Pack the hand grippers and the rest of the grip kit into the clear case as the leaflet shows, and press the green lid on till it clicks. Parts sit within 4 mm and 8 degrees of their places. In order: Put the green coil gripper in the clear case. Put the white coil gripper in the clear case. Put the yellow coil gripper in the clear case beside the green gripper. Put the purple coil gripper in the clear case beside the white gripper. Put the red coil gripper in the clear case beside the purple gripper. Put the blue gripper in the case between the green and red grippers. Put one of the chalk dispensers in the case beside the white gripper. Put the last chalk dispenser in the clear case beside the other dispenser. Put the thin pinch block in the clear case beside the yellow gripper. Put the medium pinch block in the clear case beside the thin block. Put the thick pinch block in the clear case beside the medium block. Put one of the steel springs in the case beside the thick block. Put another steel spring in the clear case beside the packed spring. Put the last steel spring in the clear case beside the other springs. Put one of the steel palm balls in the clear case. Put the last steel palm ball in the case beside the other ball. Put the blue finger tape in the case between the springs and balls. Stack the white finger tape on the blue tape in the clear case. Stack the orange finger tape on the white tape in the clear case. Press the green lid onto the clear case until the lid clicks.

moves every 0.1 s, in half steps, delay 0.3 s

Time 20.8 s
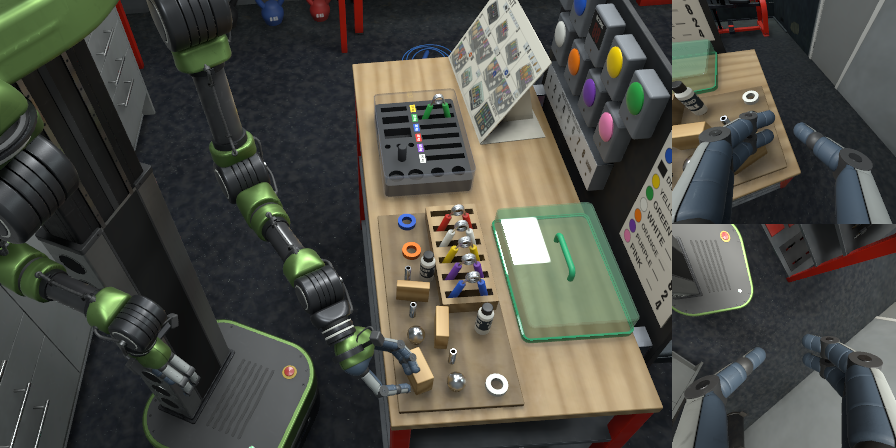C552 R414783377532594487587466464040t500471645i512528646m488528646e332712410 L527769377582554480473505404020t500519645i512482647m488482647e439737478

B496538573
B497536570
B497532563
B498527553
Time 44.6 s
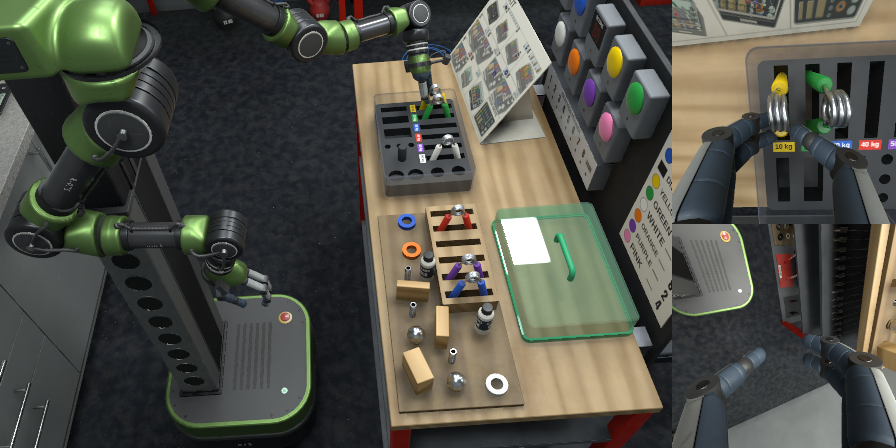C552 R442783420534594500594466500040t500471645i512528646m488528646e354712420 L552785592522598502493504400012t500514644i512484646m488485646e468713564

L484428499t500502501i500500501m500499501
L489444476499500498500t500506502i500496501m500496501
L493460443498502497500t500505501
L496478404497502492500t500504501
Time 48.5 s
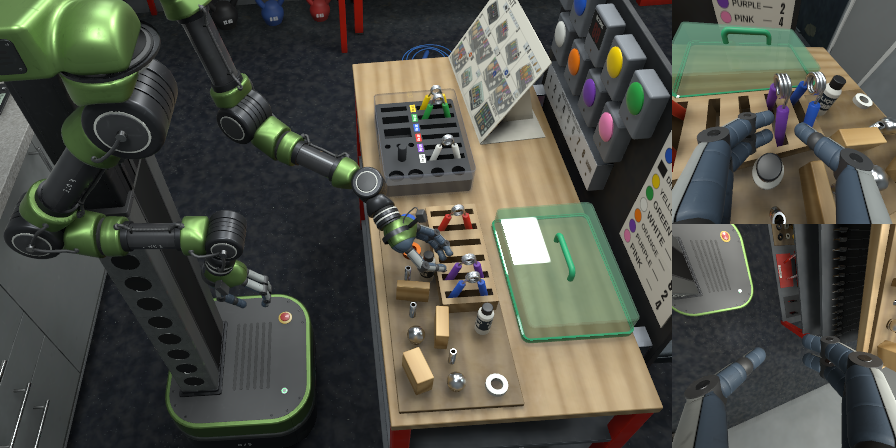C552 R442783420534594500594466500040t500471645i512528646m488528646e354712420 L548782443580554473473492404022t500520645i512481647m488481647e435735518

L514510495502500499500
L527520490505500496500
L538526487
L536524488t500496500i500505500m500505500
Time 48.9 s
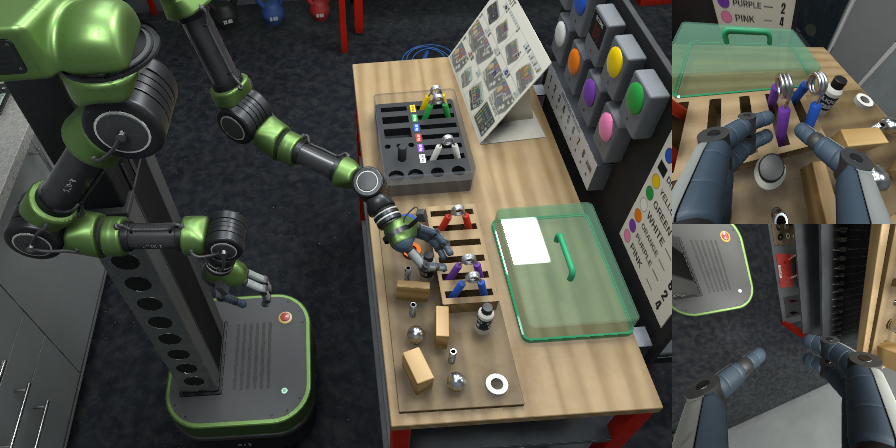C552 R442783420534594500594466500040t500471645i512528646m488528646e354712420 L549782444580553473473493404022t500520645i512481647m488481647e436735517

L524516492t500495500
Lt500495500i500506500m500505500
Lt500495500i500506500m500506500
Lt500499500i500501500m500501500
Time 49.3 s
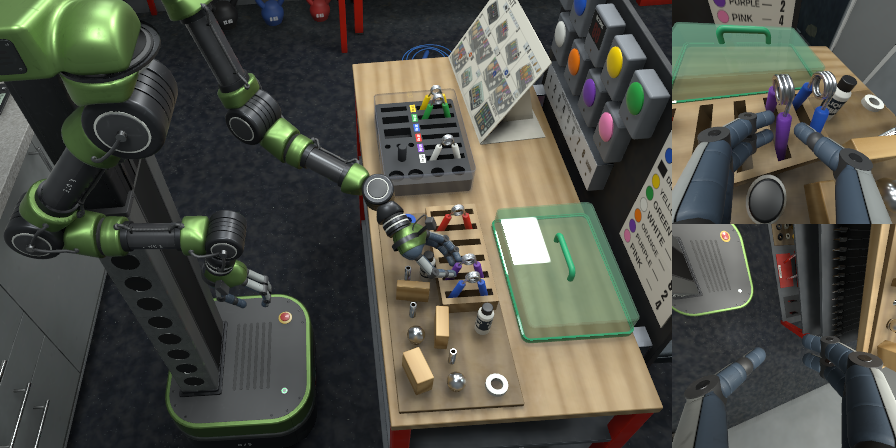C552 R442783420534594500594466500040t500471645i512528646m488528646e354712419 L555786441581553474473495404017t500518645i512483647m488484647e443732514

Lt500492496i500506497m500507497
Lt500484492i500512494m500513494
Lt500479489i500517492m500517492
L498494501t500481491
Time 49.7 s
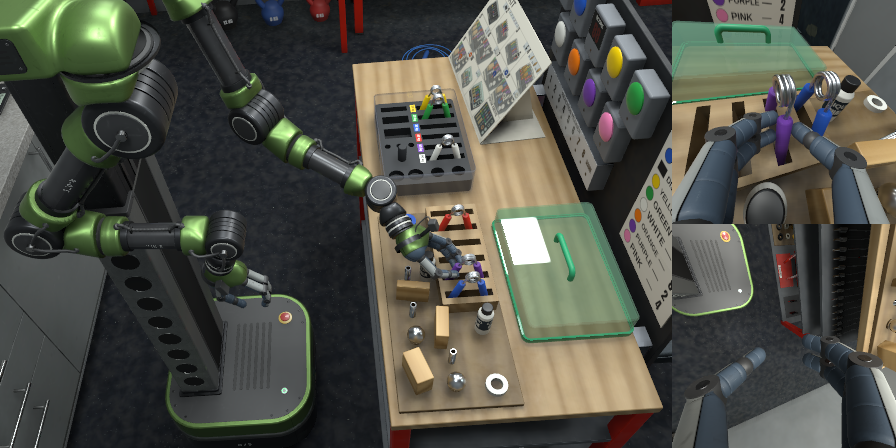C552 R442783420534594500594466500040t500471645i512528646m488528646e354712420 L555787442581553474473495404013t500516646i512485647m488485647e443732513

L498476501
L498456501
L498436501
L498422504
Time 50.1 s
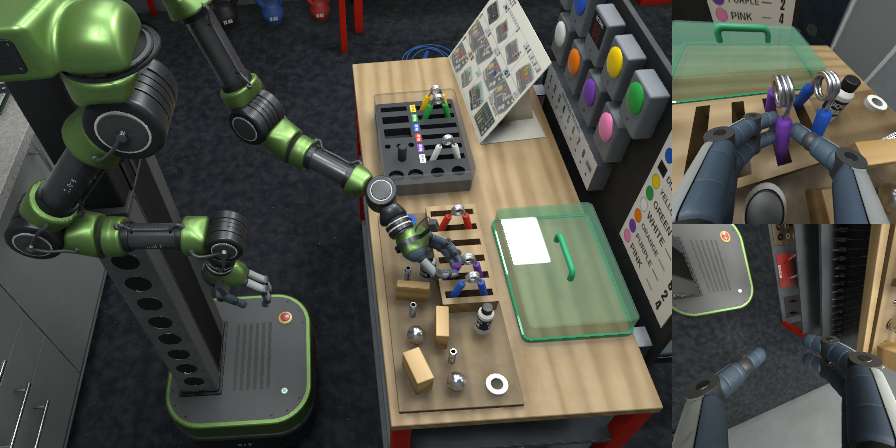C552 R442783420534594500594466500040t500471645i512528646m488528646e354712420 L555786441581553474473495404010t500514644i512486646m488486646e443732514

L498410514
L498406531
L498416571
L496432610
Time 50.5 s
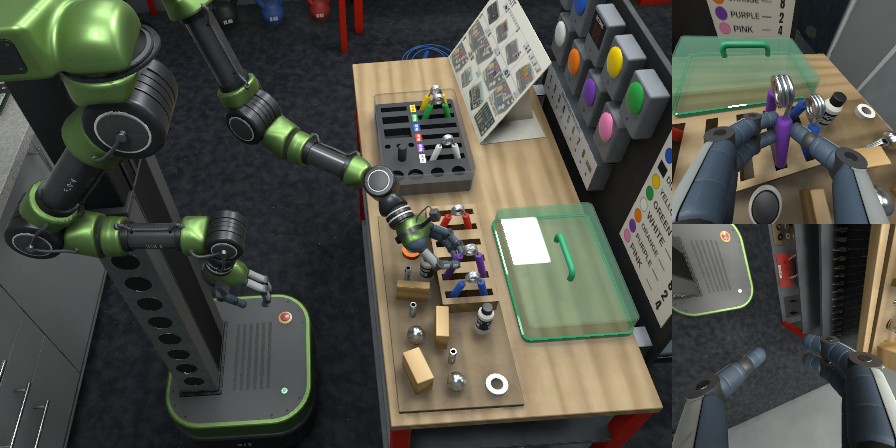C552 R442783420534594500594466500040t500471645i512528646m488528646e354712420 L555774442581553474472495404010t500514644i512486646m488486646e440733515

L496450642497500500500
L495466655
L496476662
L496482662
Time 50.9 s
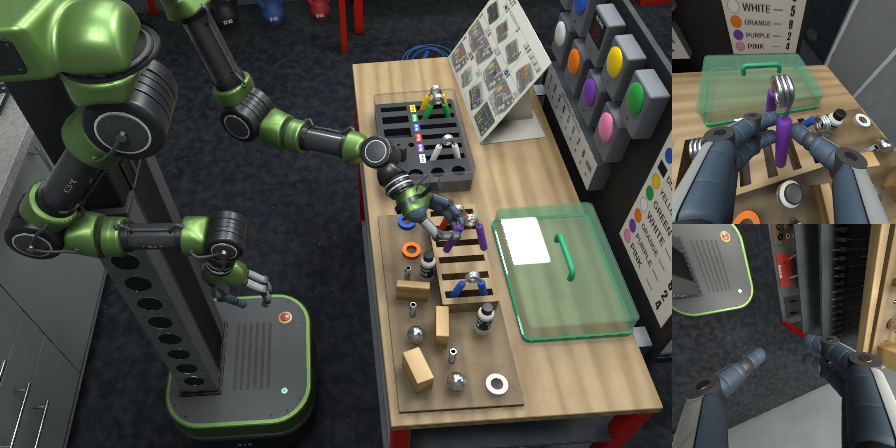C552 R442783420534594500594466500040t500471645i512528646m488528646e354712420 L555762457581553474472494404010t500514644i512486646m488486646e435736521

L496486662
L496488662
L496492662498498501500
L496492662
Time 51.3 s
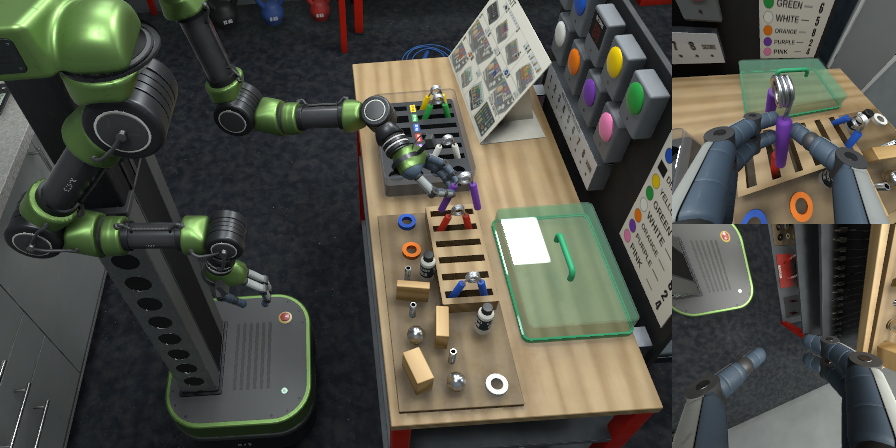C552 R442783420534594500594466500040t500471645i512528646m488528646e354712420 L554759484580553473472493404010t500514644i512486646m488486646e429737528

L497494664
L498494663499500498500
L498498663
L496500660
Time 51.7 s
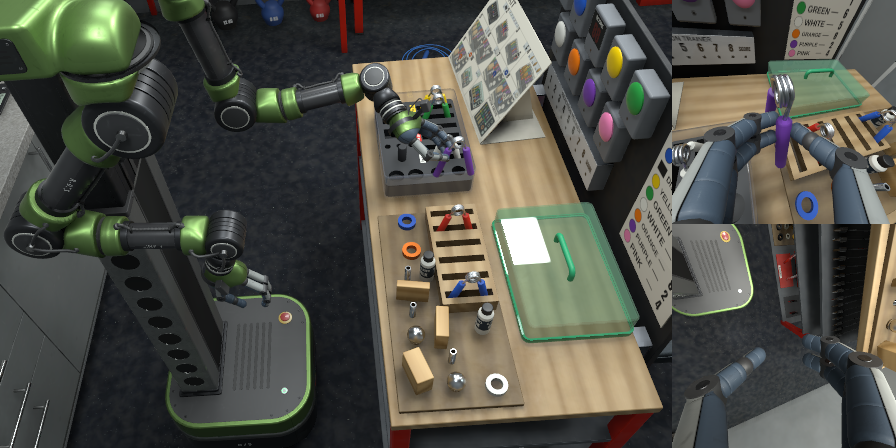C552 R442783420534594500594466500040t500471645i512528646m488528646e354712420 L554757511580553473472492404010t500514644i512486646m488486646e429737532

L496502647
L496508630498498501500
L497522594
L500540560
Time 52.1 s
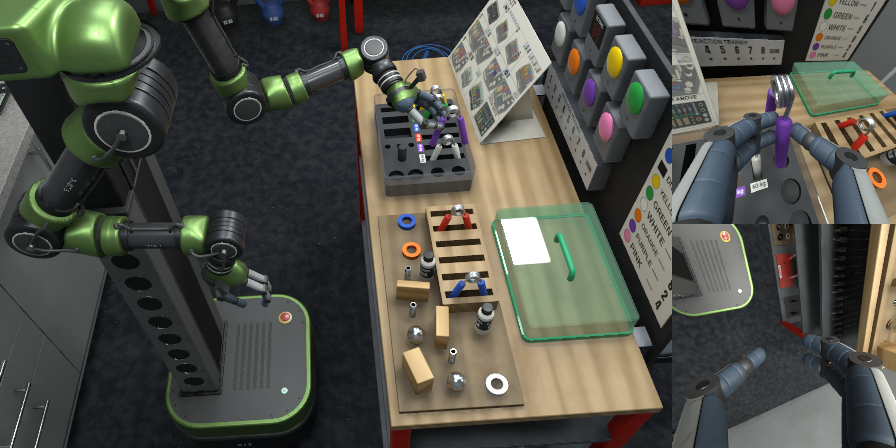C552 R442783420534594500594466500040t500471645i512528646m488528646e354712420 L553757538580553472472492404010t500514644i512486646m488486646e434736538

L499564528
L498580511
L497576502
L497560500
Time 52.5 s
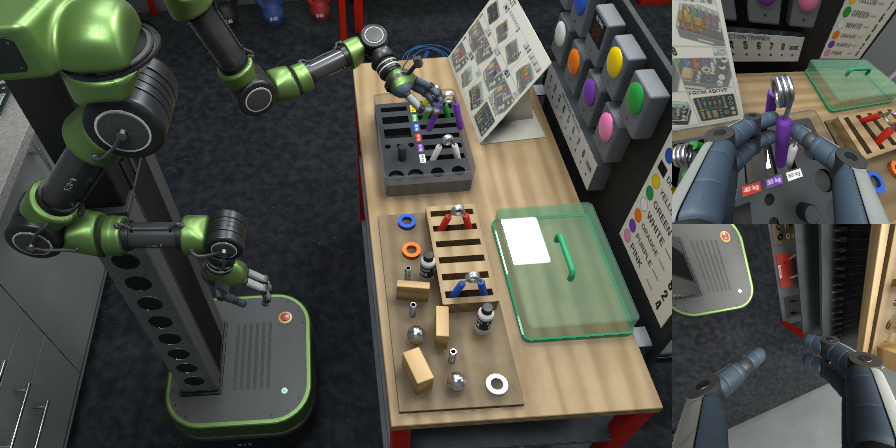C552 R442783420534594500594466500040t500471645i512528646m488528646e354712420 L553763551580553472473491404010t500514644i512486646m488486646e437735543

L496536498
hold
hold
L499498498
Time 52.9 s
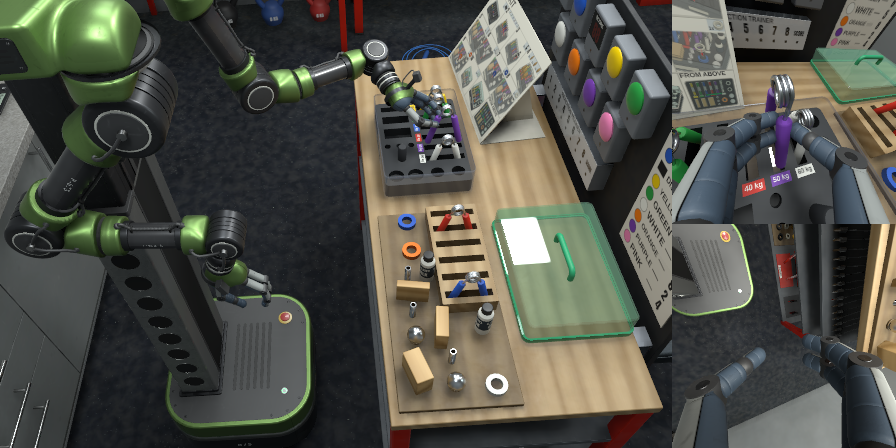C552 R442783420534594500594466500040t500471645i512528646m488528646e354712420 L553775551580553472473491404010t500514644i512486646m488486646e438734543

hold
hold
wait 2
L496496498
hold
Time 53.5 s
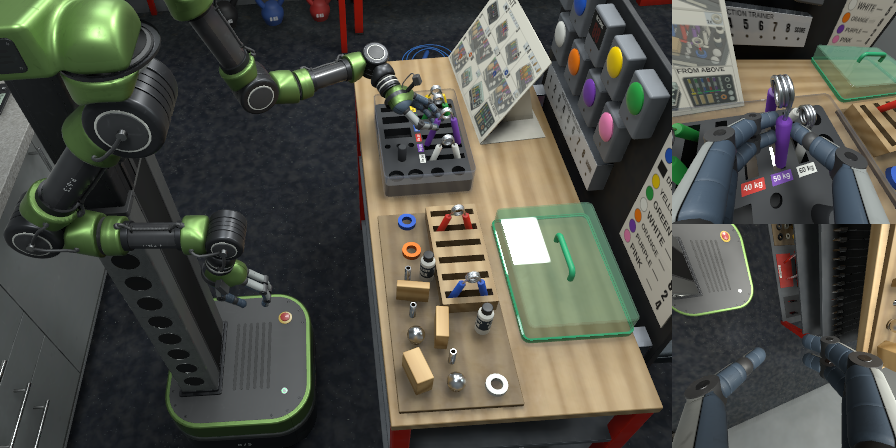C552 R442783420534594500594466500040t500471645i512528646m488528646e354712420 L553776551580553473473491404010t500514644i512486646m488486646e438734543

hold
L499498498
hold
L499498498
hold
L499498498502500499500
L499500498505500496500
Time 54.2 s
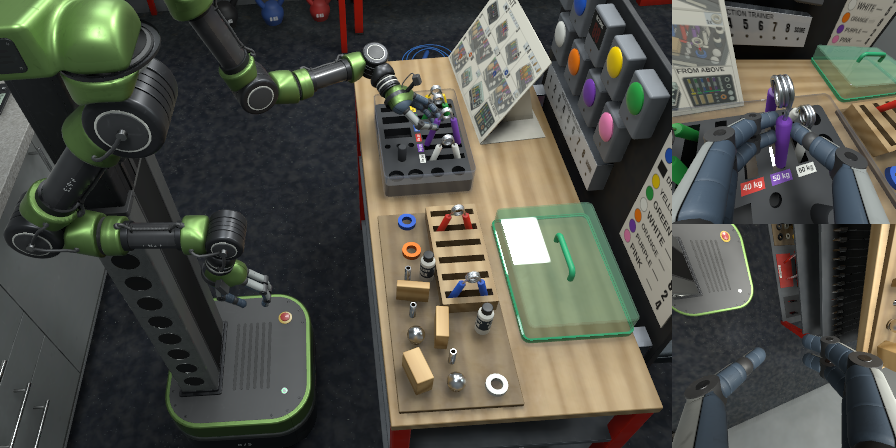C552 R442783420534594500594466500040t500471645i512528646m488528646e354712420 L553775551580553473473491404010t500514644i512486646m488486646e438734543

L499504498506500495500
L499506498
L499510498
L499510498
L499512498
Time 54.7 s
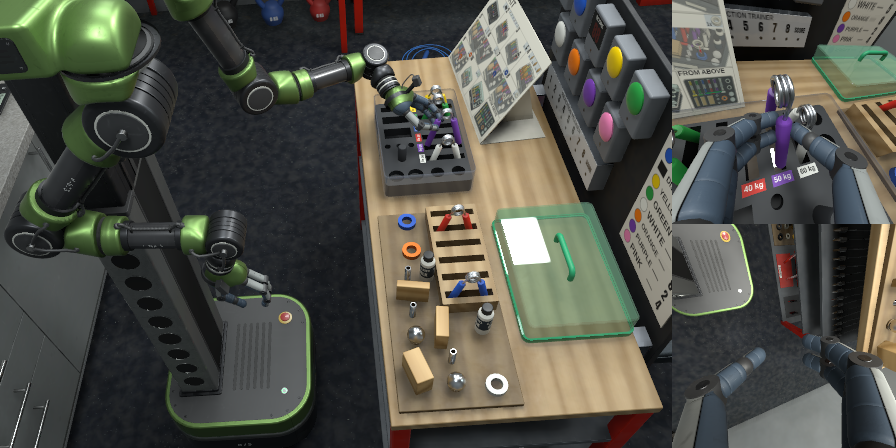C552 R442783420534594500594466500040t500471645i512528646m488528646e354712420 L553776551581552474473494404010t500514644i512486646m488486646e437735543

L497510500t500483493i500517493m500517493
L497512500
L497512500
L497512500
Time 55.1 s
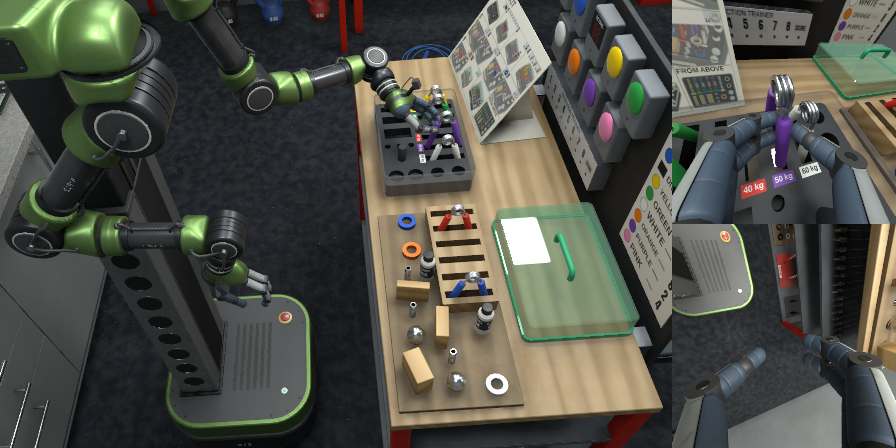C552 R442783420534594500594466500040t500471645i512528646m488528646e354712420 L554778551581552474473495404010t500514644i512486646m488486646e438734543

L499510498
L499510498
L499510498
L497512500
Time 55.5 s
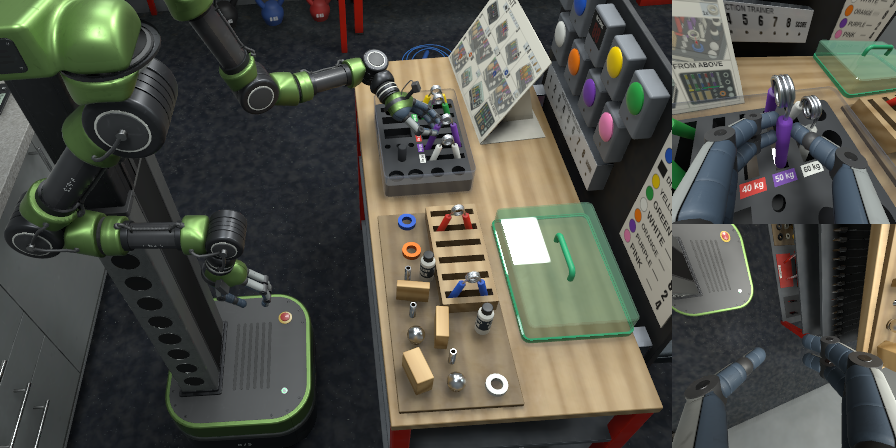C552 R442783420534594500594466500040t500471645i512528646m488528646e354712420 L553781551581552474473494404010t500514645i512487646m488487646e438734543

L498512501
L498512501
L500510500
L499512498
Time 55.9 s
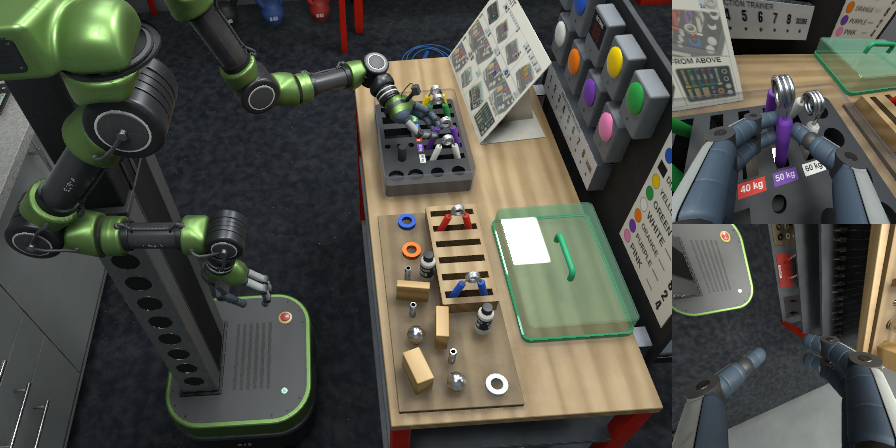C552 R442783420534594500594466500040t500471645i512528646m488528646e354712420 L553783551581552474473494404010t500514645i512487646m488487646e439734543

L499512498
L497512500
L497510500
L497510500
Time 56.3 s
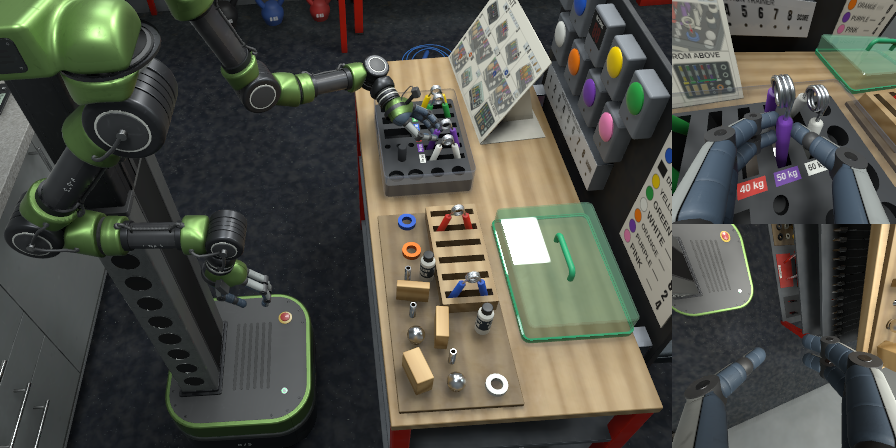C552 R442783420534594500594466500040t500471645i512528646m488528646e354712420 L554785551581552474473495404010t500514645i512487646m488487646e439734544

L497510500
L497510500
hold
hold
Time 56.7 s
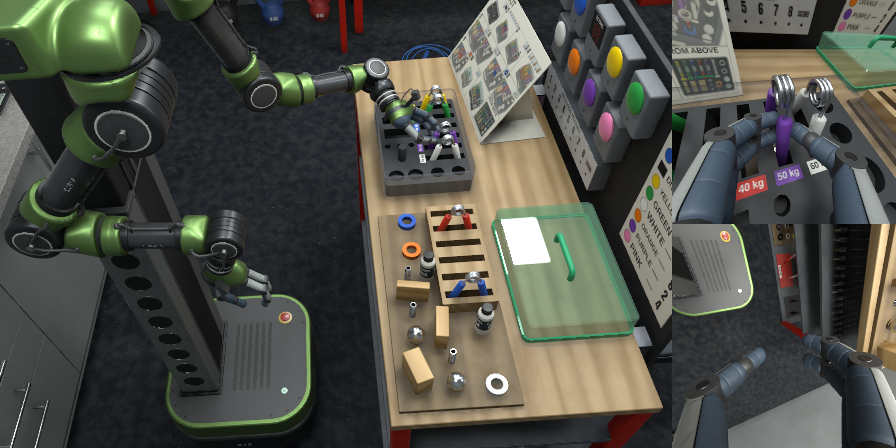C552 R442783420534594500594466500040t500471645i512528646m488528646e354712420 L554788551581552474473495404010t500514645i512487646m488487646e440734544

L499498498
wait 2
Lt500491497i500509497m500508497
Lt500499500i500501500m500501500
Lt500501500i500499500m500499500
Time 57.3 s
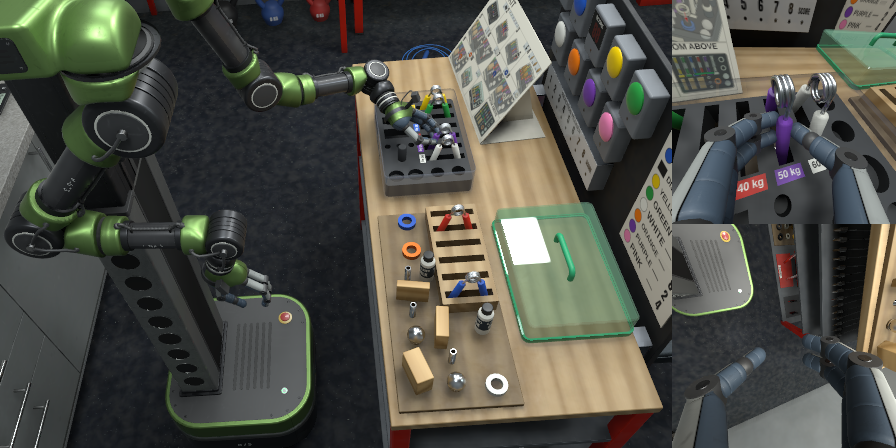C552 R442783420534594500594466500040t500471645i512528646m488528646e354712420 L554789551581552474473495404010t500514645i512487646m488487646e440733544

Lt500503500i500497500m500497500
hold
hold
hold
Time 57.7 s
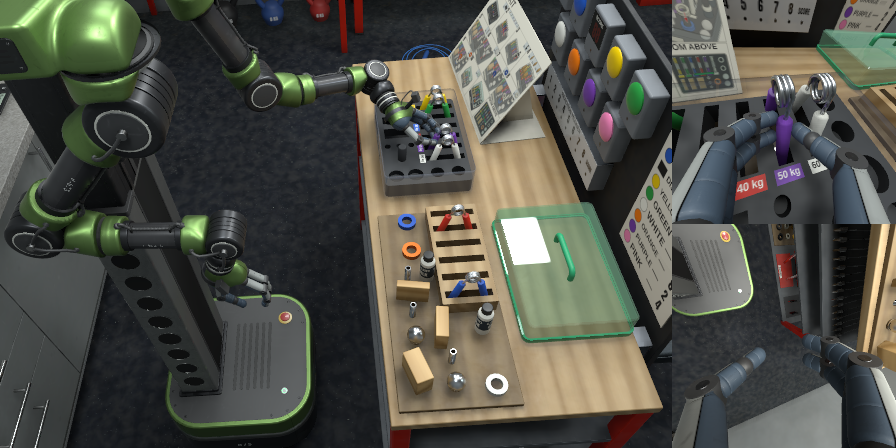C552 R442783420534594500594466500040t500471645i512528646m488528646e354712420 L554789551581552474473495404015t500517645i512485647m488485647e440733544

Li500499500m500499500
L488494501m500499500
L473484507t500501500
L459472508
L450462507
L455460483t500502500i500498499m500498500
